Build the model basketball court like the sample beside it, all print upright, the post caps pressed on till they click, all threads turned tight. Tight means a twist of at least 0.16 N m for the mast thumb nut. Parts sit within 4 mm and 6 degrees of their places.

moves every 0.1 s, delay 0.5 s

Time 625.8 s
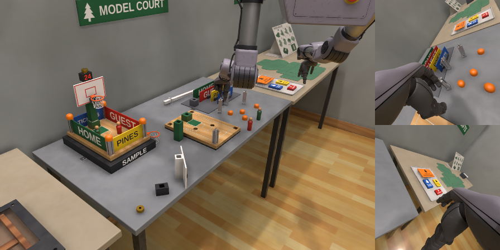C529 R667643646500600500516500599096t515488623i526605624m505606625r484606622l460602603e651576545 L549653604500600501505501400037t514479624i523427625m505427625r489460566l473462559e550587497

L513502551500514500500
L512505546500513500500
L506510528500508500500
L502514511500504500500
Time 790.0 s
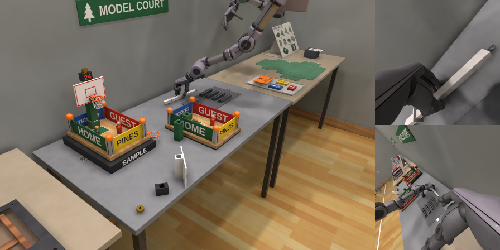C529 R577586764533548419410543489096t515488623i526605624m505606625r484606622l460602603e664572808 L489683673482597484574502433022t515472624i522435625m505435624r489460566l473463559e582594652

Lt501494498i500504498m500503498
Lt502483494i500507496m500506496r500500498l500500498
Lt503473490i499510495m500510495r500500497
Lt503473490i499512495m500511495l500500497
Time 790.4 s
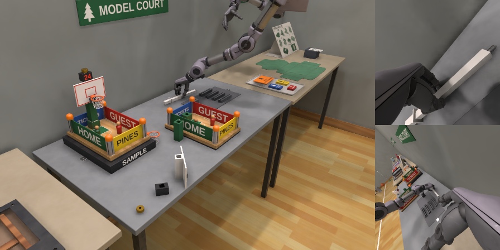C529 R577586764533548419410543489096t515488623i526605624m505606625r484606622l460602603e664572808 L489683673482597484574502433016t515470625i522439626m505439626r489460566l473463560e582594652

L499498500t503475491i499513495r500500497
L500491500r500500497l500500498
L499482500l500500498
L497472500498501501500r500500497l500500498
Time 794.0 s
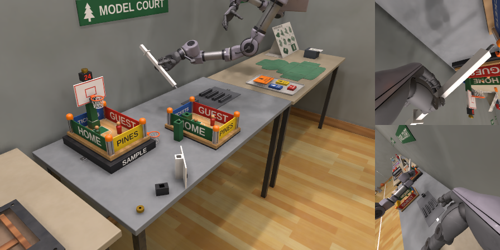C529 R578586764533548419410543489096t515488623i526605624m505606625r484606622l460602603e664572808 L461618619431484429550419470012t515468624i522440625m505440625r488457556l472460551e582596637

L509496482481502498500
L509497484481502497500
L509498486481502497500
L510499488481502497500
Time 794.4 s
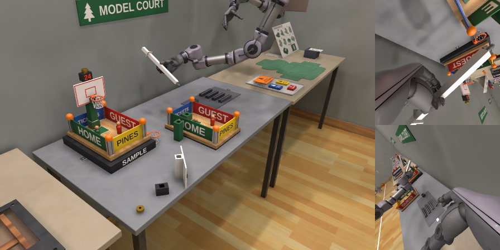C529 R577586764533548419410543489096t515488623i526605624m505606625r484606622l460602603e664572808 L465615611428467439547412492012t515468624i522440625m505440625r488457556l472460551e586597630

L510499489482502498500
L506499493489502499500
hold
L500499500
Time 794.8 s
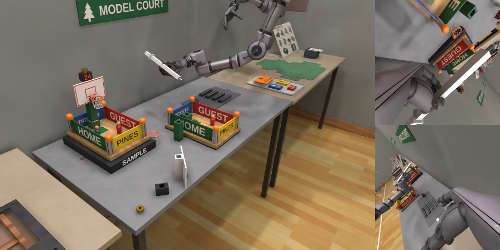C529 R578586764533548419410543489096t515488623i526605624m505606625r484606622l460602603e664572808 L469613604425454452543411516012t515468624i522440625m505440625r488457556l472460551e589598623

hold
L501500499499500500500
L504500495493501499500
L508499491485502497500
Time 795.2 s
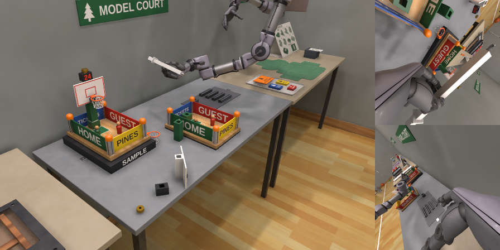C529 R578586764533548419410543489096t515488623i526605624m505606625r484606622l460602603e664572808 L472612601422448465541415533012t515468624i522440625m505440625r488457556l472460551e593598617

L511499489482502497500
L511499488481503497500
L511499489481503497500
L511499489480503497500
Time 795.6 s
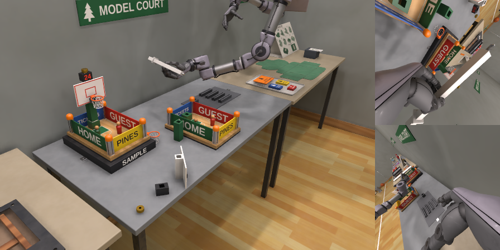C529 R577586764533548419410543489096t515488623i526605624m505606625r484606622l460602603e664572808 L472612601422448466542416534012t515468624i522440625m505440625r488457556l472460551e593598617

L512500490481503497500
L512501490482503497500
L513502490481504497500
L512503491481504497500
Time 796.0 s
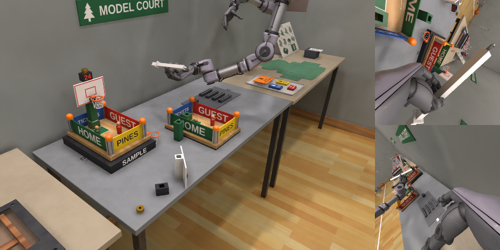C529 R577586764533548419410543489096t515488623i526605624m505606625r484606622l460602603e664572808 L476612597418445483539425553012t515468624i522440625m505440625r488457556l472460551e597597611

L513504493482505497500
L514505494482505497500
L515507494482506497500
L515507494482506497500
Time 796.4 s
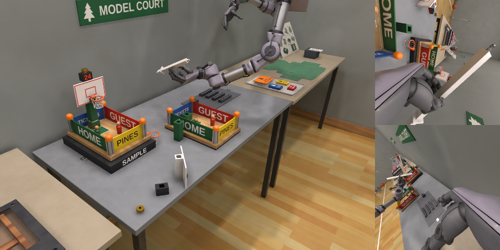C529 R578586764533548419410543489096t515488623i526605624m505606625r484606622l460602603e664572808 L482612594415447502539441571012t515468624i522440625m505440625r488457556l472460551e601595603

L516507494481506497500
L515507495482506497500
L515507495482506496500
L515507495482506496500
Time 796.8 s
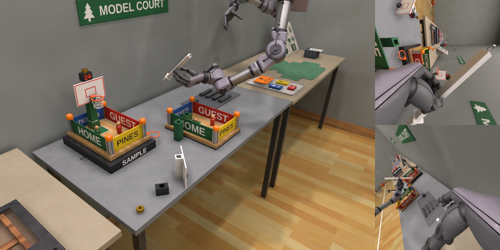C529 R578586764533548419410543489096t515488623i526605624m505606625r484606622l460602603e664572808 L487615592413455521541459581012t515468624i522440625m505440625r488457556l472460551e606592595

L515507496482506497500
L515507496482505497500
L515508496482505497500
L515509495482506497500
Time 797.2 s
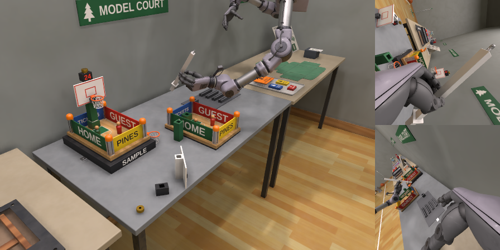C529 R577586764533548419410543489096t515488623i526605624m505606625r484606622l460602603e664572808 L494618591414468540547480586012t515468624i522440625m505440625r488457556l472460551e610588588

L514514496483506497500
L512518497485505497500
L507520499491503498500
L503518500496502499500
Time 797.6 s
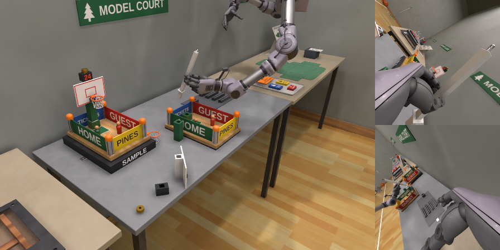C529 R577586764533548419410543489096t515488623i526605624m505606625r484606622l460602603e664572808 L501622589416485553554500584012t515468624i522440625m505440625r488457556l472460551e613583581

L500511500
L500504500500500500500
hold
hold
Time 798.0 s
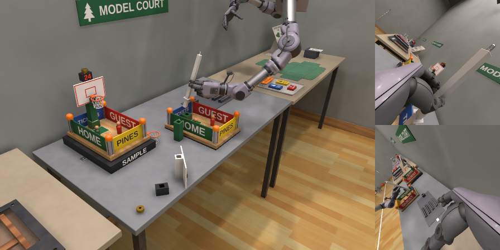C529 R578586764533548419410543489096t515488623i526605624m505606625r484606622l460602603e664572808 L507629588421502561560516578012t515468624i522440625m505440625r488457556l472460551e615580577

hold
L500505499500498500500
L500510499500496500500
L500510500
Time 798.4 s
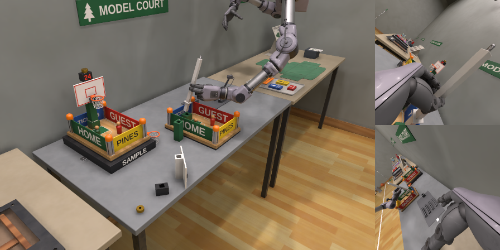C529 R577586764533548419410543489096t515488623i526605624m505606625r484606622l460602603e664572808 L507634588421503562561517577012t515468624i522440625m505440625r488457556l472460551e613582580

L500507500
Lt503475490m500510496
L502502500
L504501500
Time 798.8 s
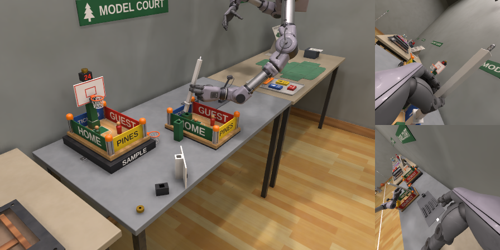C529 R577586764533548419410543489096t515488623i526605624m505606625r484606622l460602603e664572808 L507635588420504560560517578012t515468624i522440625m505440625r488457556l472460551e613583581

L507500500
L507500501
L506500501
L503501500
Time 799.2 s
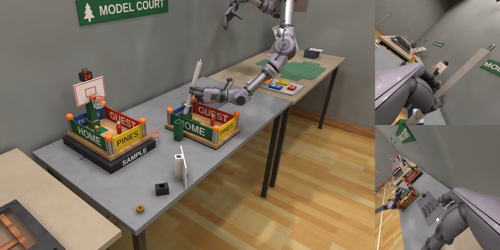C529 R577586764533548419410543489096t515488623i526605624m505606625r484606622l460602603e664572808 L507638588419503559558517579012t515468624i522440625m505440625r488457556l472460551e612585583

L499501500500500499500
L494501500500500497500
L491501499500500495500
L494501499500500496500
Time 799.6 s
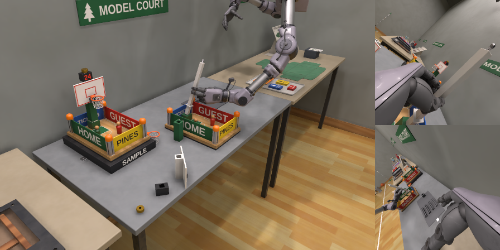C529 R578586764533548419410543489096t515488623i526605624m505606625r484606622l460602603e664572808 L510638588419504559558517579012t515467624i522440625m505440625r488457556l472460551e614584583

hold
hold
hold
hold
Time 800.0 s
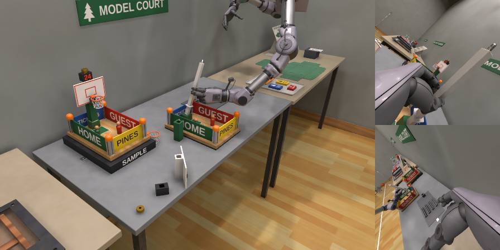C529 R578586764533548419410543489096t515488623i526605624m505606625r484606622l460602603e664572808 L509639588419506559559516579012t514467624i522440625m505440625r488457556l472460551e614584582

hold
L496501499500500498500
L492501499501500495500
L489501499501500493500
L488503498501500492500
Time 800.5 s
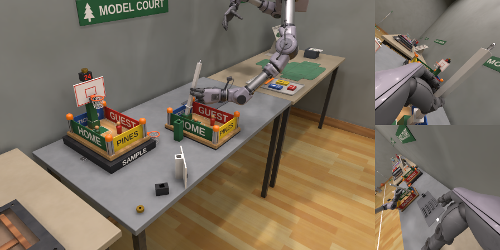C529 R577586764533548419410543489096t515488623i526605624m505606625r484606622l460602603e664572808 L508639588419508559559514579012t514467624i522440625m505440625r488457556l472460551e614584582

L486507498500500490500
L486512499500500490500
L490517499500500493500
L496520500
L500516500
